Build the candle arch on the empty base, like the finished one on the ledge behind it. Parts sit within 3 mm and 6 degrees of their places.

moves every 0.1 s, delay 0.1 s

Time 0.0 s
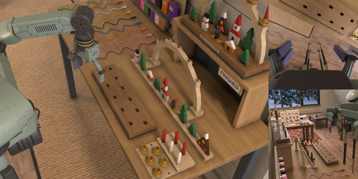C544 R455698478500600500577500436120e367660477

hold
R500497500
R500491500e500491500
R500485500e500485500
R500485500e499484500
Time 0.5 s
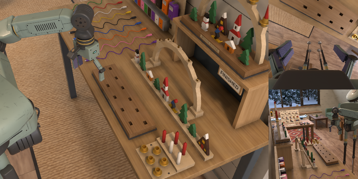C544 R455695478500600500577500436120e368659477

R500492500e500491500
hold
hold
hold
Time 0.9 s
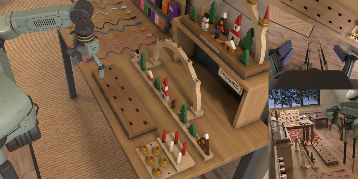C544 R455692478500600500577500436120e368655477

hold
B503500499
B514500496
B530500492
B544500488
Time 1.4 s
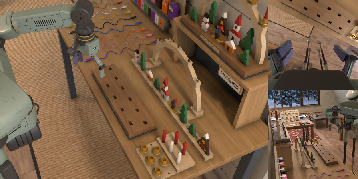C544 R456692479500600500577500436120e369655479

B551499486
B549499486
B537500489
B520500494
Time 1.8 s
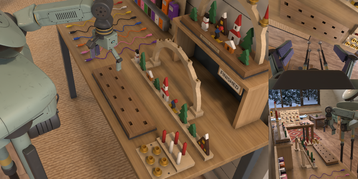C544 R473692491500600500574500433120e386655493

hold
hold
hold
hold
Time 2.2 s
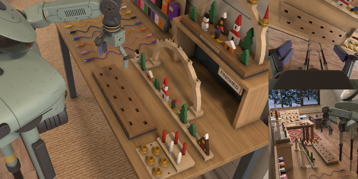C544 R478692493500600500574500432120e391655497

hold
hold
R509493489502499497500
R520487478504499493500
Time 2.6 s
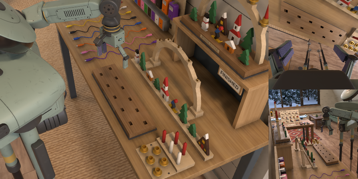C544 R478692493500600500574500433120e390655497

R527482470507498489500e512493501
R528481468508498486500e514499505
R527482469509498485500e514499505
R527483470509498484500e517501507
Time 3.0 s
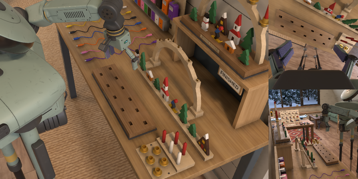C544 R488685481516598510575495434120e395652497

R525484472509497484500e519501507
R524484474509497484500e522502508
R523484475509498485500e524498505
R523484475509498485500e528497505
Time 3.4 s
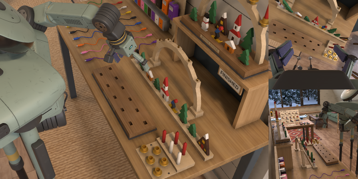C544 R499678470536590525576487436120e402652500

R525483473509498484500e531492502
R526482472509498484500e535489499
R527481470509498485500e542486495
R528480468509498485500e547483491
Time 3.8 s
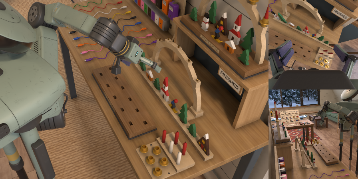C544 R509671459553576537574479436120e415649500

R527481469507498488500e548485490
R522484474505498491500e539486488
R513491485503499495500e521491491
hold
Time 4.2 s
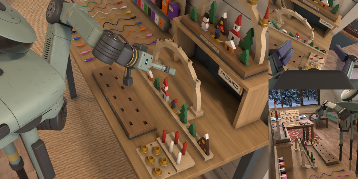C544 R519664447562564545573474437120e433642496

hold
hold
R502504502497498501460
R503509505494494502460e511506503
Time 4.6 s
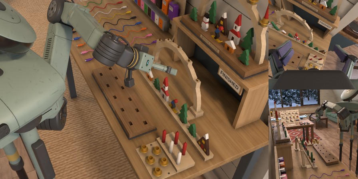C544 R519664447563563546573474436120e435641495

R505515508491490504460e520512505
R506518510490488505460e519511504
R507521511489487505460
R508523512488486505460
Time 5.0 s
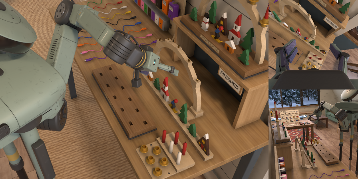C544 R522670450552572545582471451097e441645497

R509526514488486505460
R510528515488487506460
R511529516488487506460
R511530516489487505463
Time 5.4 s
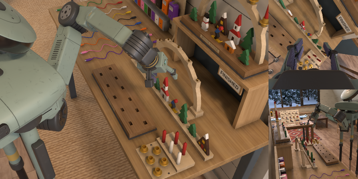C544 R525681456538583541592471473060e444648498

R511531516489487505500
R511532517488487505500
R512532517488486505500
R511531517489487505500
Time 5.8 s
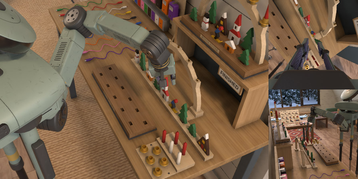C544 R530694463524592532597476496028e447654501

R511530516489487505500
R511530516488487505500
R511530515488486505500e507517505
R511529515488486505500e507516504
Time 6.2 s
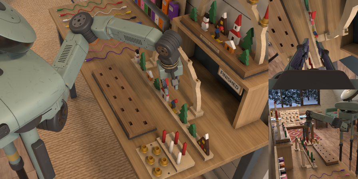C544 R535706470512597519597485518028e451661503

R510526514489487505500
R509525513489487505500
R508522512491489504500
R507519510493492503500
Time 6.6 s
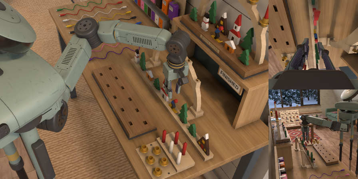C544 R539717475502600505592496538028e454668505

R506515509496495501500
R505512507
R503507504500500500500
hold
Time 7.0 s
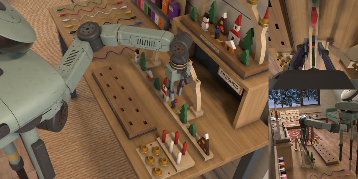C544 R541723479500600500590500544028e455673506

hold
hold
hold
R500509500
R500520500500500500491
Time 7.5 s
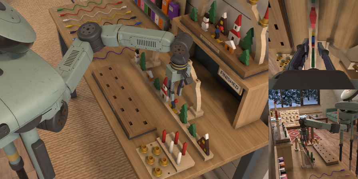C544 R541723479500600500590500543028e456674506

R500531500
R500534500
R500527500
R499518500500500500481
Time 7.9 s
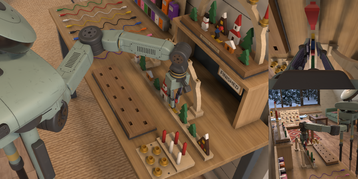C544 R541736479500600500590500543019e456679507

R500508499
R500503500
R500501500
hold
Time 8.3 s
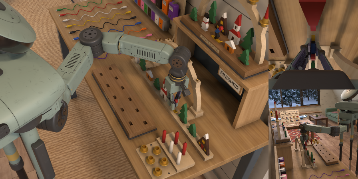C544 R541739479500600500590500543011e456681508

hold
R500500500
R500495500
R500488500
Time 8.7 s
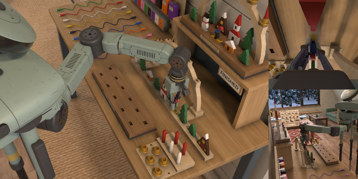C544 R541739479500600500590500543011e456681508

R500480500
R498477500
R487477499
R473481499
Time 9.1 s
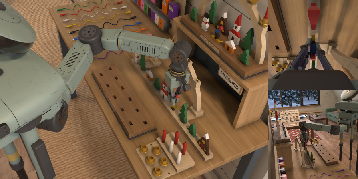C544 R540731479500600500590500543011e455678507

R459486502
R451490506
R446494510
R443497512
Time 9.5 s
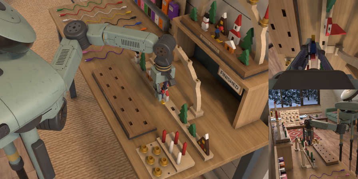C544 R524725480501600500590499543011e442674510

R443500514
R442502515
R444504516
R444506517
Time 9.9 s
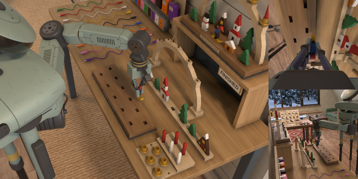C544 R500725485500600500590499543011e418676512

R450508515
R456509514e452517489
R468509510e466515491
R480508507
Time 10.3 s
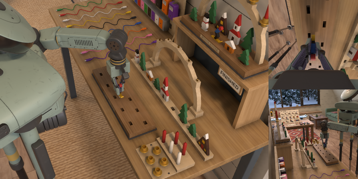C544 R480728491500600500590500543011e394681507

R491505503
hold
hold
R500501500
R500503500
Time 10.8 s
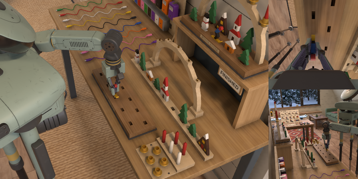C544 R477730492500600500590500543011e389684506

R500505501
R500506501
R500506500
R500506500
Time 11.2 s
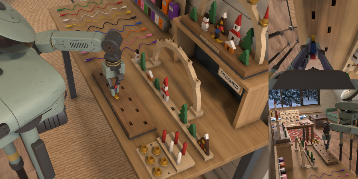C544 R477732493500600500590500543011e389684506

R500506500
R500506500
R500505500
R500503500
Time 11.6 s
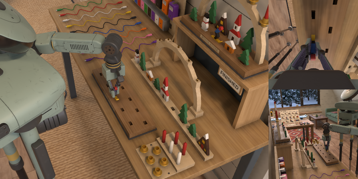C544 R477734493500600500590500543011e389686506

hold
hold
R500500500500500500510
R500500500500500500507
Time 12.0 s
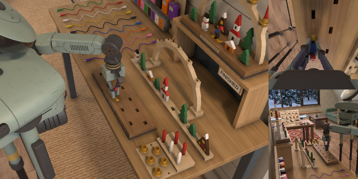C544 R477735493500600500590500543011e389686506

hold
hold
R499500502500500500510
R495496509
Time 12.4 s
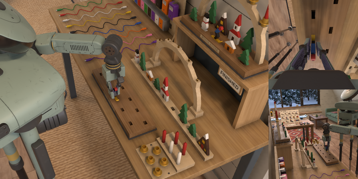C544 R477735493500600500590500543018e389686506

R490492517
R489488522
R492488524e488487493
R503489522e500478497
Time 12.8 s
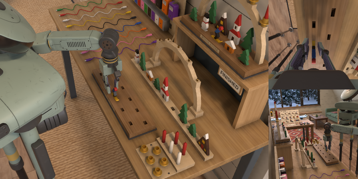C544 R473732499500600500590500543028e385686504

R516490520e512479503
R530492516
R541493514
R549495511
